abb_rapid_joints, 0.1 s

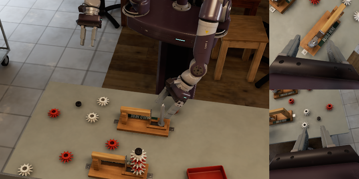R joints 44 -15 49 127 -82 -37 -151, 352 -289 1104, 67 18 -72, 26 -97 0, 36. L joints 4 8 68 83 -82 -27 -141, 468 119 986, 42 -42 -81, -71 -71 0, 76. Torso joints 820. Base. Camera 1346 386 2001, -65 -29 -71, -42 91 1
T_ROB_R: MoveAbsJ [44.4,-15.1,48.8,126.5,-81.9,-37.0,-150.7], vmax, fine, tool0;
T_ROB_R: g_MoveTo 36.5;
T_ROB_L: MoveAbsJ [4.2,7.7,68.1,82.6,-82.3,-26.8,-141.5], vmax, fine, tool0;
T_ROB_L: g_MoveTo 75.9;
Set_torso [820.1];
Set_base [0.0,0.0,0.0];

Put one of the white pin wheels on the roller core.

T_ROB_L: MoveAbsJ [4.3,7.3,67.6,83.4,-82.7,-26.8,-141.1], vmax, fine, tool0;
Set_base [0.0,-0.1,0.0];
